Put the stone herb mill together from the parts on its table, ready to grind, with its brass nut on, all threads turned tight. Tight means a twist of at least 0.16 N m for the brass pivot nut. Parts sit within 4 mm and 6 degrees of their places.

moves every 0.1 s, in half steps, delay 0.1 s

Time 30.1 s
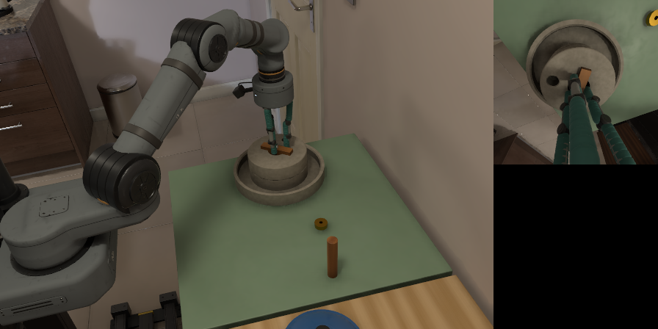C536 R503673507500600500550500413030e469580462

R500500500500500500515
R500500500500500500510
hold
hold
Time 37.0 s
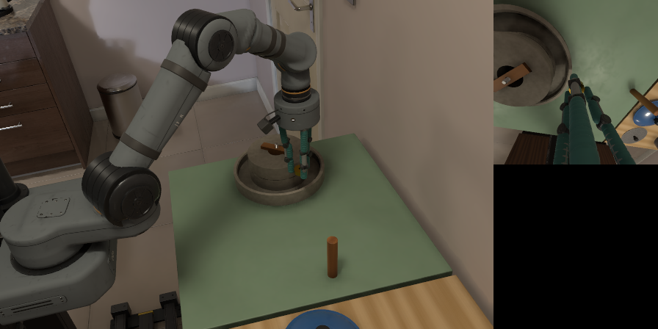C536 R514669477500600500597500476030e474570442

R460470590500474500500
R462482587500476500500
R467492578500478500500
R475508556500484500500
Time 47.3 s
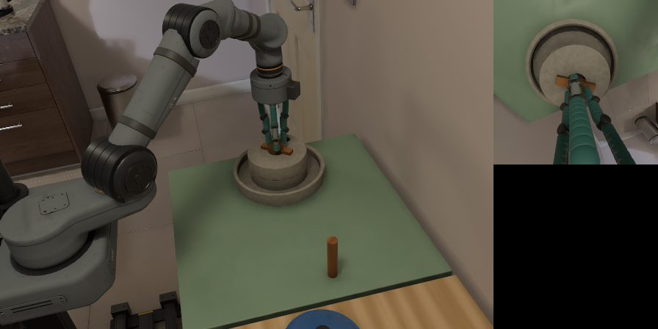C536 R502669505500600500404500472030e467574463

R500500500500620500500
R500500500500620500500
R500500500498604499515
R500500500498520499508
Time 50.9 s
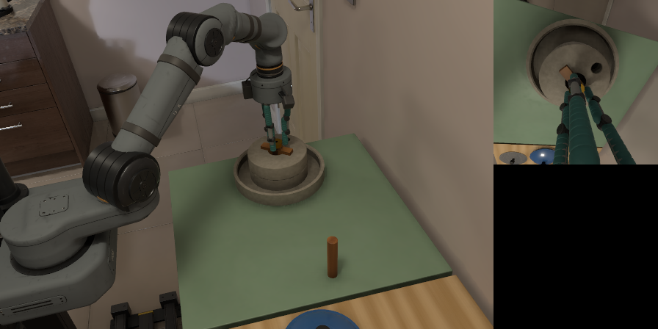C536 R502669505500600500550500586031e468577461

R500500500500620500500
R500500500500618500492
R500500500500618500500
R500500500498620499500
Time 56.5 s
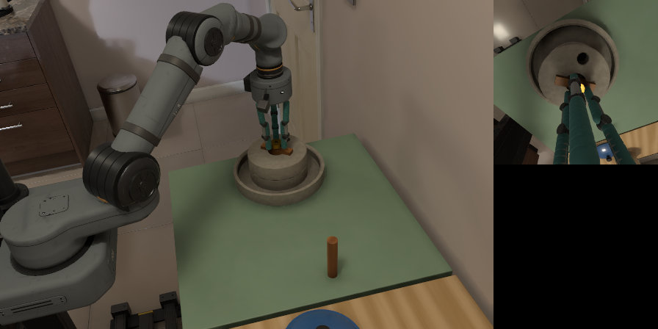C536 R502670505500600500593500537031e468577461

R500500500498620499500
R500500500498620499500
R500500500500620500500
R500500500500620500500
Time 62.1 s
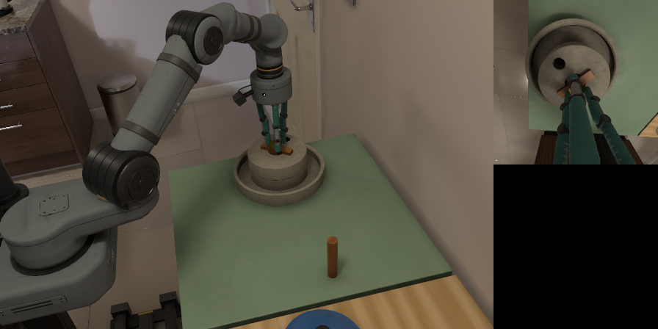C536 R502670505500600500581500441030e468576461

R500500500498620499500
R500500500500620500500
R500500500500620500500
R500500500498620499500
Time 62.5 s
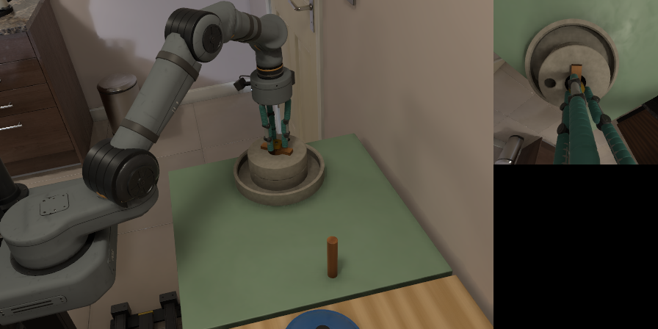C536 R502670505500600500516500401030e468575462

R500500500498620499500
R500500500498618499500e498500499
R500500500498620499500
R500500500498620499500
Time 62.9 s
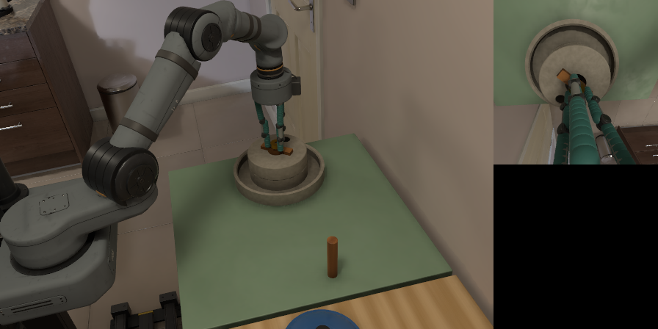C536 R502670505500600500433500426030e468575462

R500500500498620499500
R500500500498620499500
R500500500498618499500
R500500500498618499500
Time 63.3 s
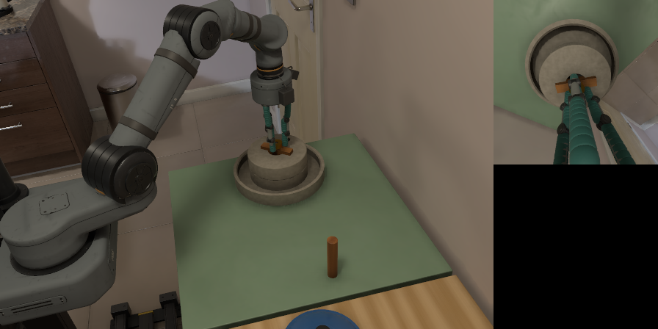C536 R502670505500600500401500517030e467574463

R500500500498604499515
R500500500498522499508
R500500500500436500500
R500500500500394500500
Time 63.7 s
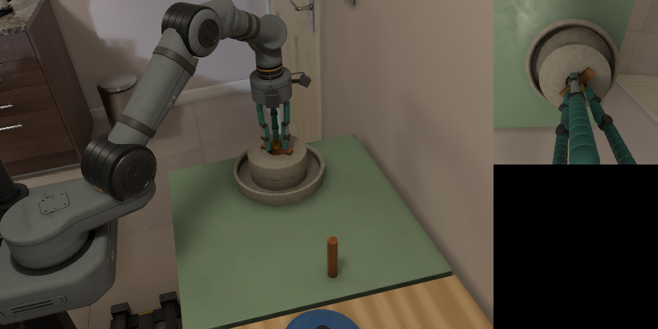C536 R502670505500600500411500545038e466573464

R500500500500386500500
R499500502500386500500
R500500500500386500500
R500500500499386502500
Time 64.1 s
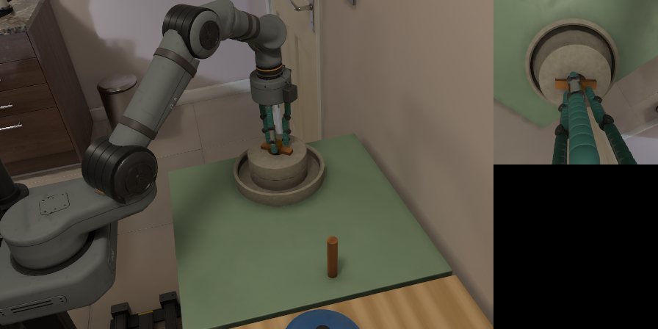C536 R502670506500600500407500463038e467574463

R500500500499388502500
R500502500502386501500
R500502500502386501500
R501500498500386500500
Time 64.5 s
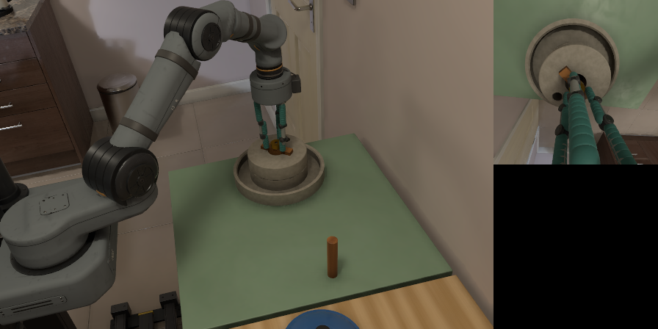C536 R502670505500600500468500405038e467575463

R500500500500388500500
R500500500500388500500
R500500500499386502500
R500498500499386502500
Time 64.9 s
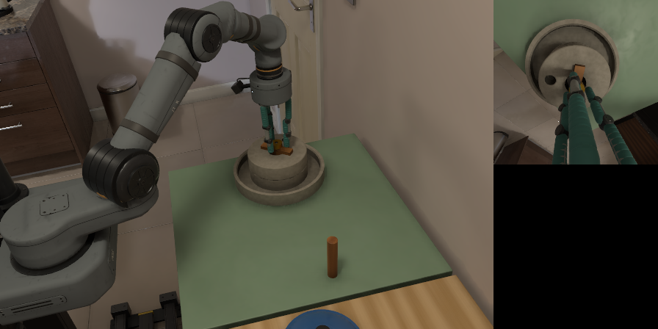C536 R502670505501600500549500413038e467575462

R500500500500386503500
R500500500502388501500
R500500500500394500500
R500500500500432500500
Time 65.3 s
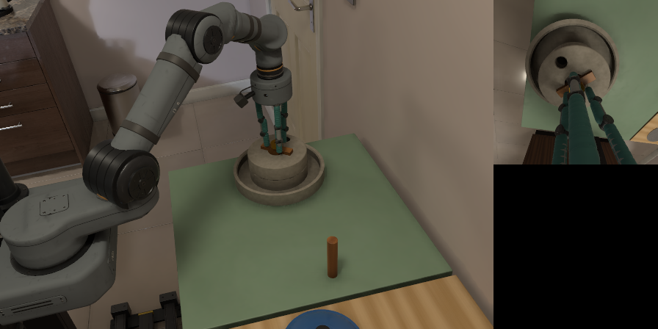C536 R502670505500600500598500479038e468576461

hold
hold
hold
R500500500500546500486e502506497
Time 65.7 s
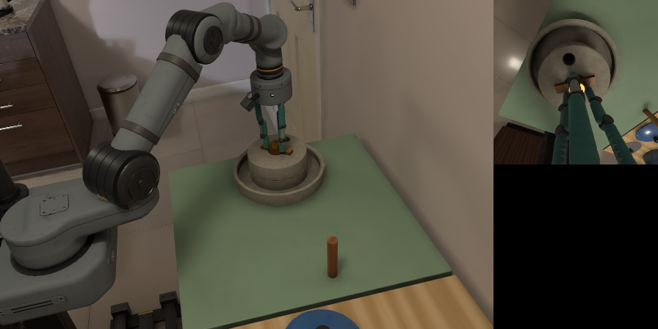C536 R502670505500600500600500499038e468576461

R500500500500590500500
R500500500500606500500
R500500500500608500500
R500500500498610499500
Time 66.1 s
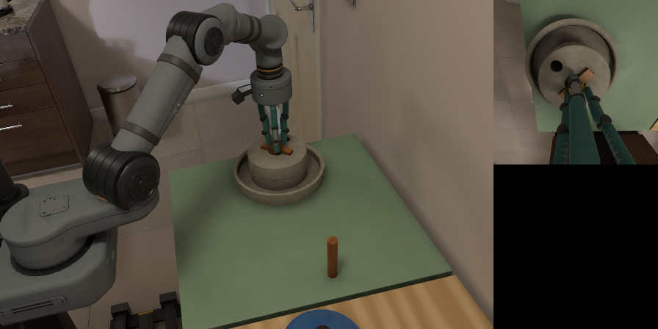C536 R502670505500600500580500441031e468577461

R500500500498610499492
R500500500500608500500
R500500500501604498500
R500500500501580498500
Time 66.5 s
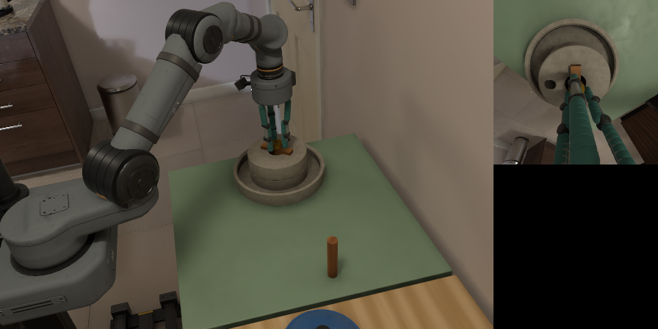C536 R502670505500600500503500400030e468576462

R500500500500554500500
R500500500500542500500
R500500500500540500500
R500500500500540500500
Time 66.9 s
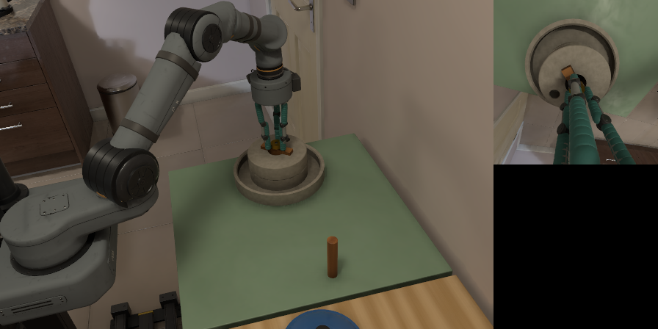C536 R502670505500600500467500406030e468575462

R500500500500540500500
R500500500500540500500
R500500500498540499500
R500500500498538499500
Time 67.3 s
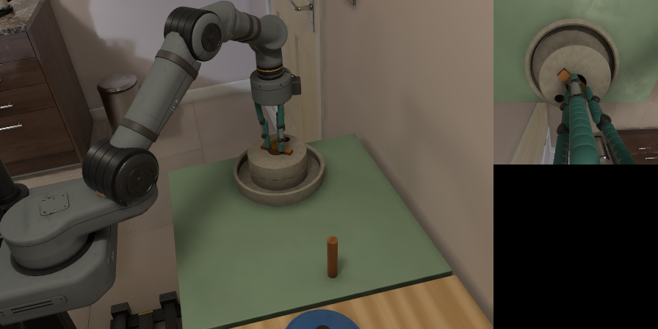C536 R502670505500600500440500420030e467575462

R500500500500538500500
R500500500500540500500
R500500500500540500500
R500500500500540500500
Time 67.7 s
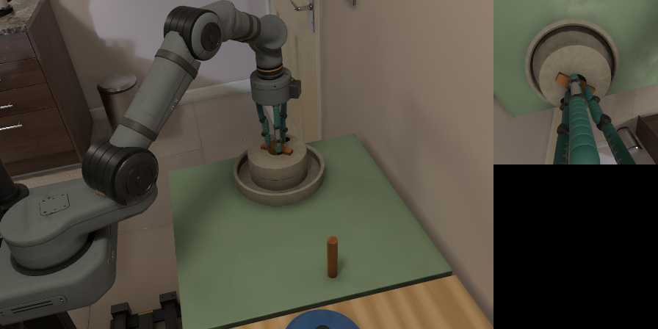C536 R502670505500600500422500438030e467575463

R500500500500540500500
R500500500500540500500
R500500500500538500500
R500500500500530500500
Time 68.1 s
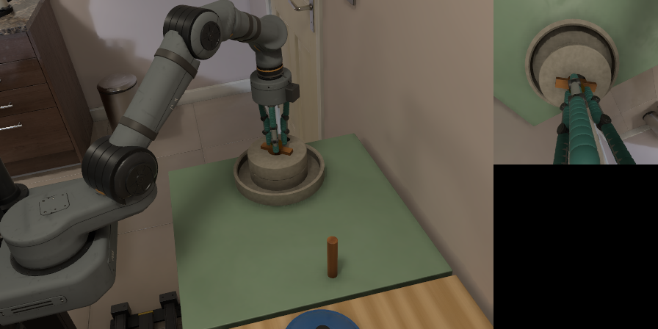C536 R502670505500600500407500463030e467574463

R500500500498520499500
R500500500498516499504
R500500500500514500500
R500500500500514500500
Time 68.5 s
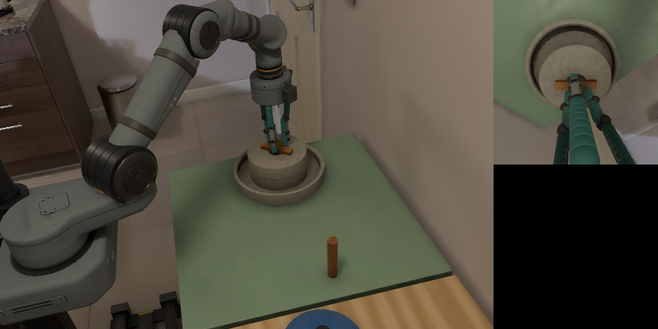C536 R502670505500600500402500478030e467574463

R500500500500514500500
R500500500500516500500
R500500500500516500500
R500500500500516500500
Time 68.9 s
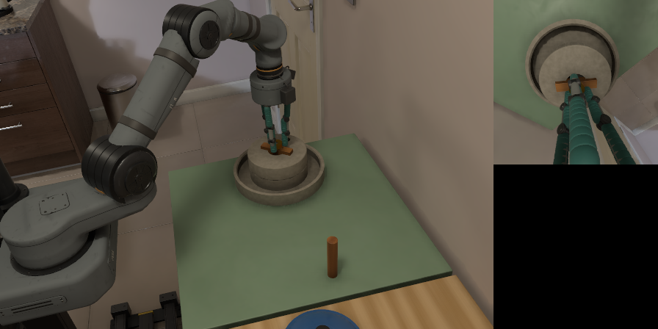C536 R502670505500600500401500487030e467574463

R500500500500514500500
R500500500500514500500
R500500500500500500500
hold
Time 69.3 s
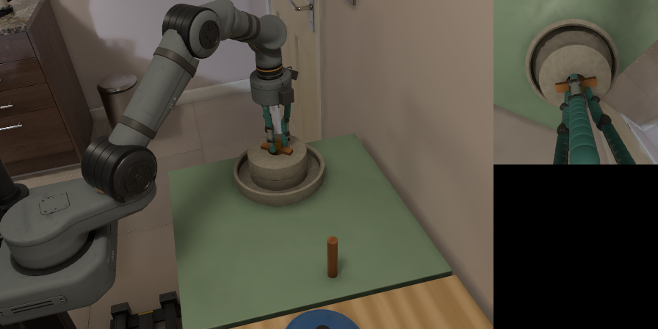C536 R502670505500600500400500494030e467574463

hold
hold
hold
R500500500500514500500
R500500500500530500500
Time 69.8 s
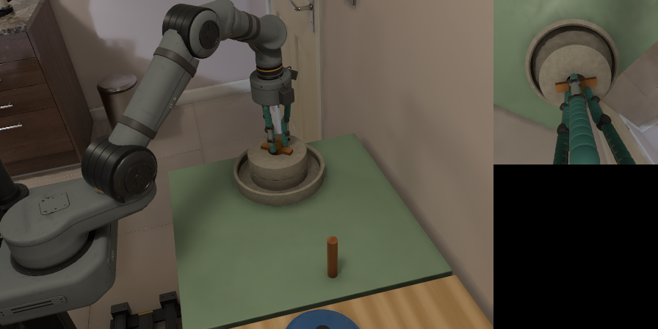C536 R502670505500600500400500493030e467574463

R500500500500542500500
R500500500500546500500
R500500500500534500500
R500500500500520500500
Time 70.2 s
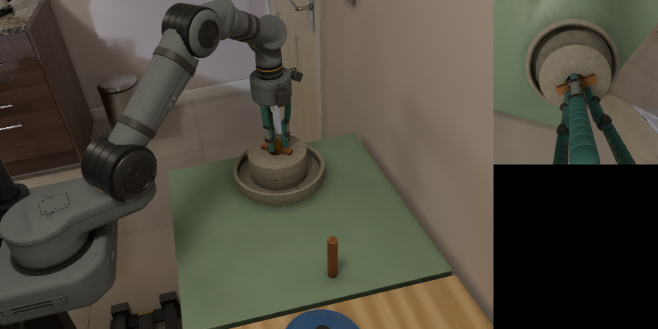C536 R502670505500600500401500515031e466574464

R500500500500506500490
hold
R500500500500500500500
hold
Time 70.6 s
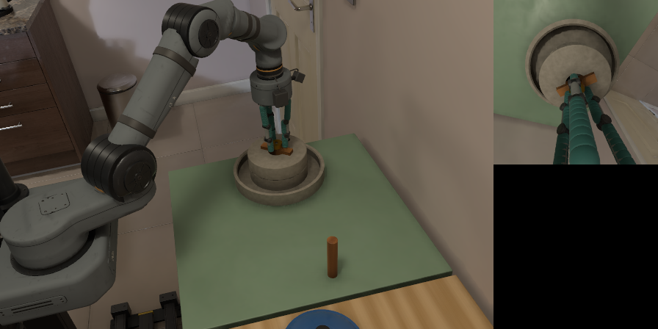C536 R502670505500600500402500520031e466574464

hold
hold
hold
R500500500500500500515
R500500500500500500511
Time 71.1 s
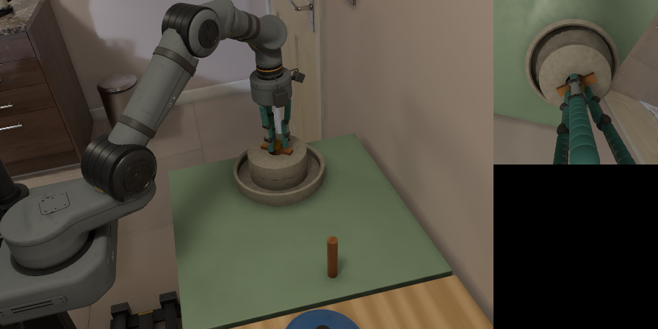C536 R502670505500600500402500520030e466574464

hold
hold
hold
hold
R500478500
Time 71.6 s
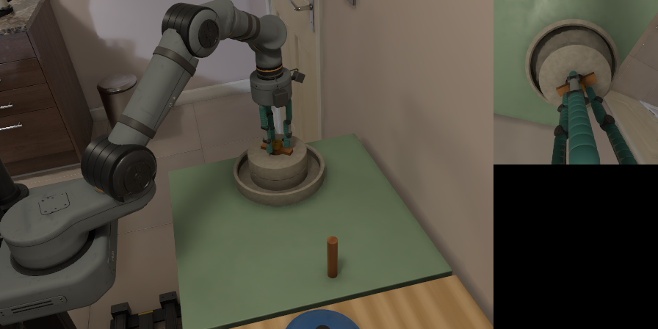C536 R502670505500600500402500520042e466574464

R500460500
R500466500e490486500
Re489490512
Re488492516
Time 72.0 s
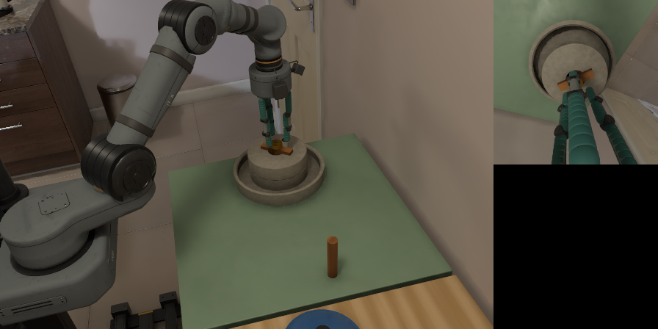C536 R502664505500600500402500520042e465571463

Re487496518
hold
Re485498516
hold
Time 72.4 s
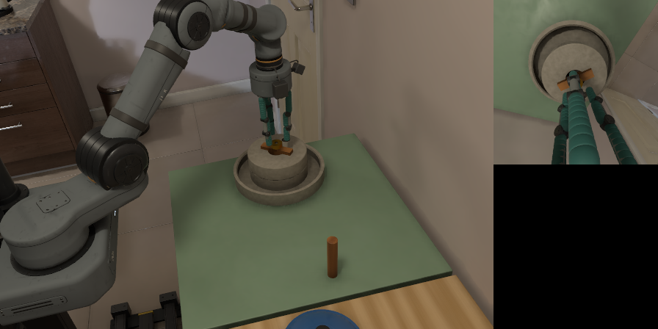C536 R502665505500600500402500520042e463570466

Re482504517
Re480508517
Re482510514
Re485512514
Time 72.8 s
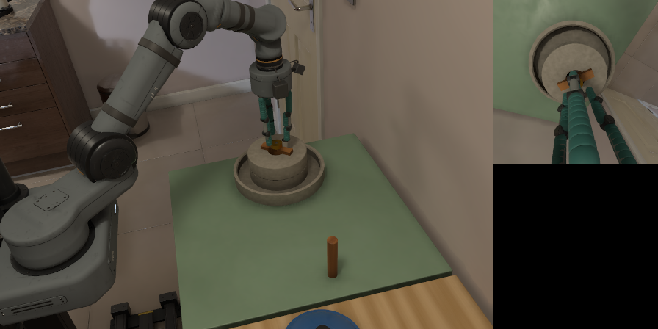C536 R502665505500600500402500520042e459571470

Re486514512
R500500500498500499512e484514511
R500490490500494493500e471492498
R505472474506486482500e451458476
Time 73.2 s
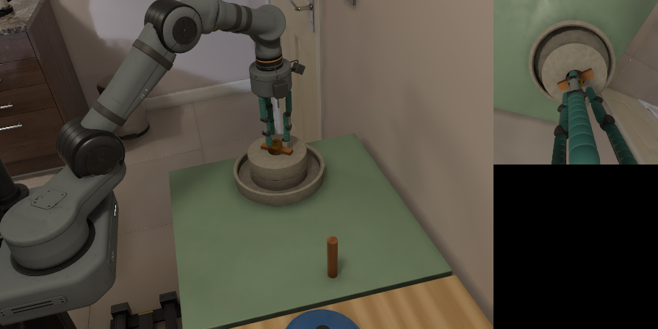C536 R502665505500600500402500520042e456573471

R507464458508482473500
R508468446507482470500
R509478444504482471500
R512482441502482471500
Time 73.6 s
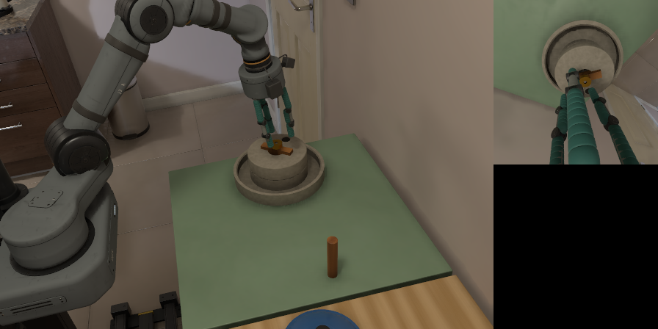C536 R503658497517598506402516509054e444563464

R512484441497482470500
R510486440496482469500
R510488440493482470500
R511488438493484470500
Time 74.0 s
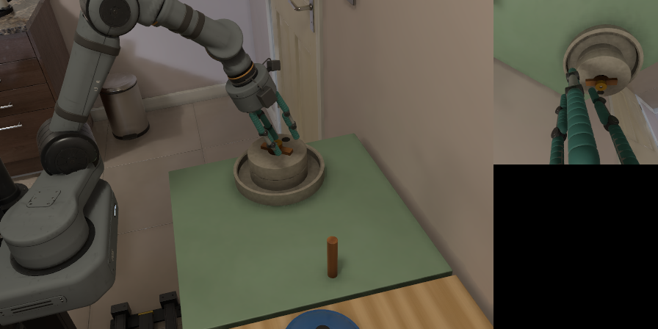C536 R506655484538592510408538496054e432555456

R514488435489484472500
R512488427484482475500
R513488420479482482500
R514490411473482490500
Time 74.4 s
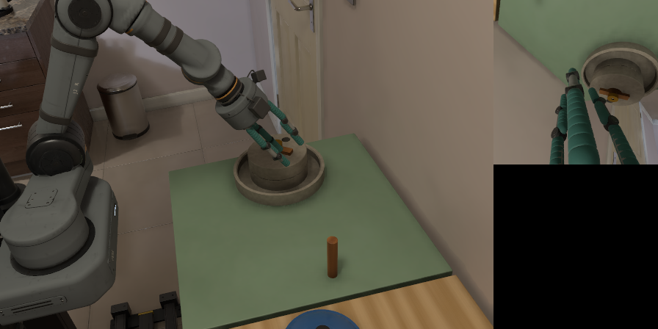C536 R508652468556582509421557478054e423553448

R516494409470482497500
R516496409467484500500
R516498412467484500500
R513500412469484502500
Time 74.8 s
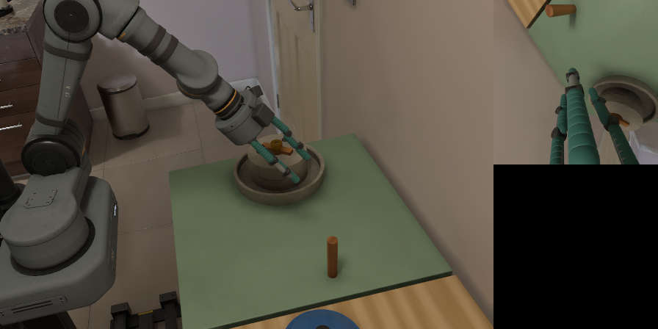C536 R511651451558582500426552458054e423552444

R514506411469484502500
R520512407470482503500
R522520411473480502500
R523530420479480502500
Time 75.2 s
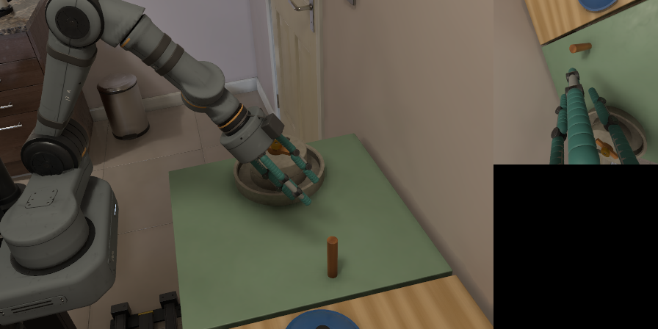C536 R514653429557581489434538435054e429554438

R520538443484482501500
R517538470490488500500
R512526491
R506510499
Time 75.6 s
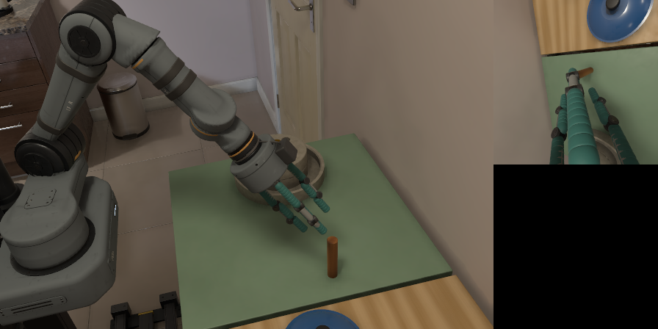C536 R518660418558581487441530425054e433560433

hold
hold
hold
hold
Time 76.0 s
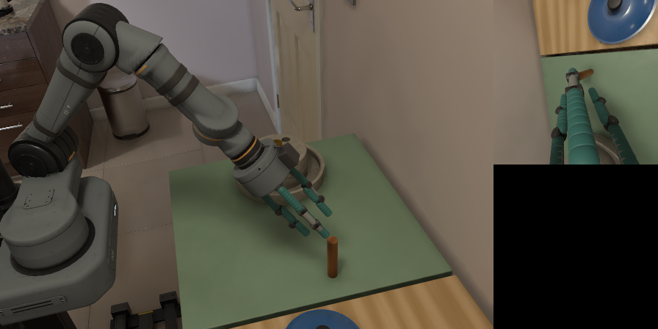C536 R519662418558581487442530425054e433561433

hold
R502500501
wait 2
R500502500
R502512497
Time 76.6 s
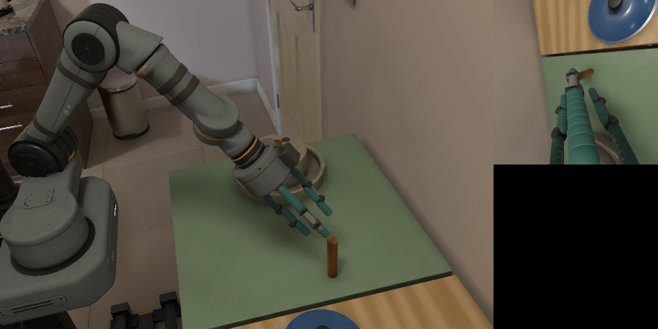C536 R519662418558580487441530425054e433561433

R506524495
R506532495
R506532495
R508530496
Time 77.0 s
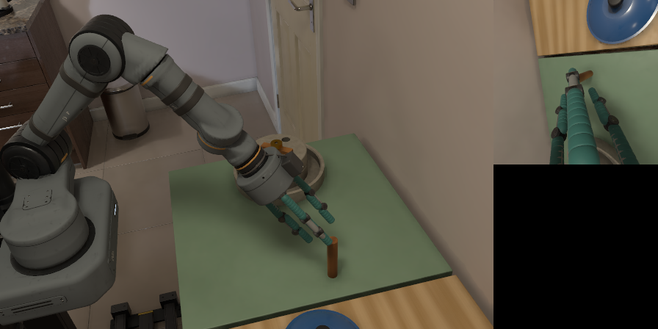C536 R520667417558581487441530425054e434566432

R511530498
R511532498
R510530497499500502490
R510528497
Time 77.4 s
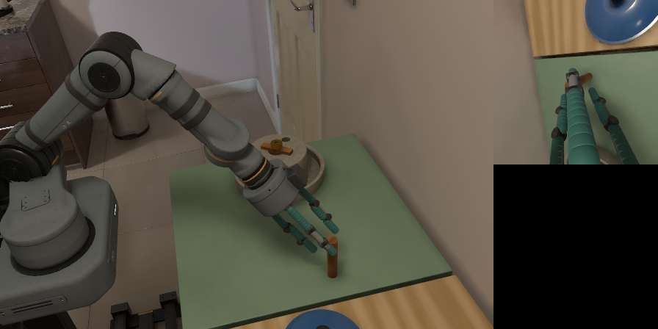C536 R522675417557581487441529425053e437574431

R510524497
R506516499
hold
hold
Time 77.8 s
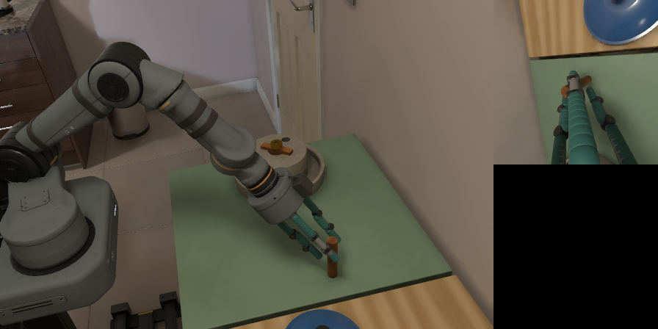C536 R524679416557581487441529424044e439577430

hold
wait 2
R500498500501500498460
R500498500501500498460
R500498500500500500460
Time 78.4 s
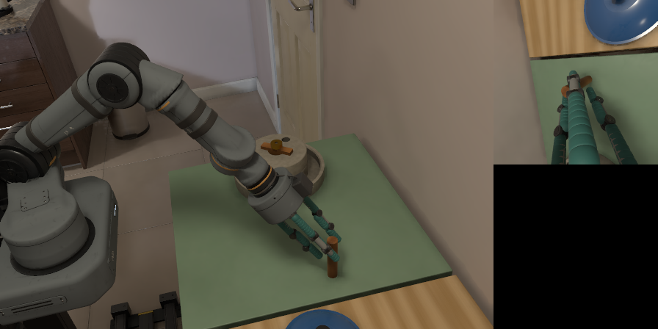C536 R524678416558581487441530425041e438578430

R500498500499502502462
R500498500
hold
hold
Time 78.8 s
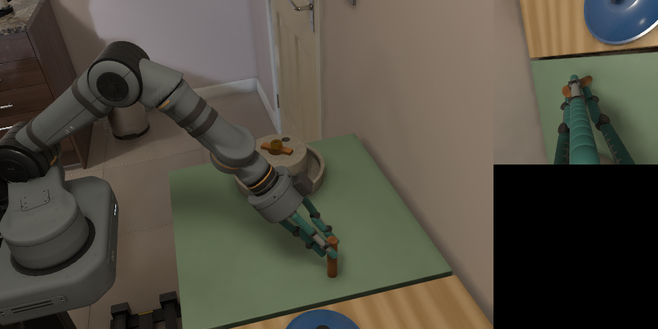C536 R524678416557581486441529425026e439577431

hold
hold
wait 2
R498500499
hold
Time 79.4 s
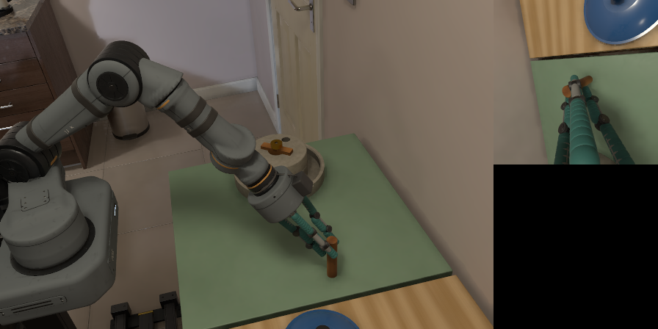C536 R524678416557581486441529425025e439577431

hold
hold
R500482500
R499462504500498500500
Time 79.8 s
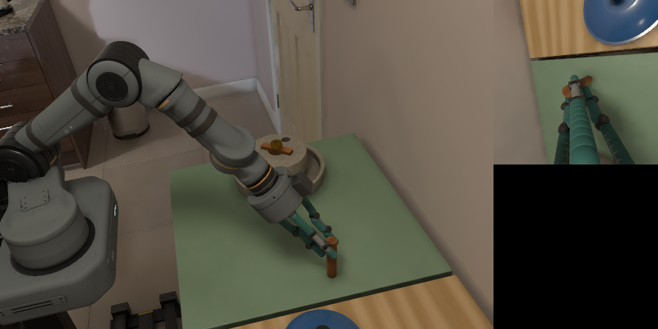C536 R523678416557581486441529425025e439577431

R496448529500496500500
R490444557500494500500
R484444581499492502500
R482450594500490503500
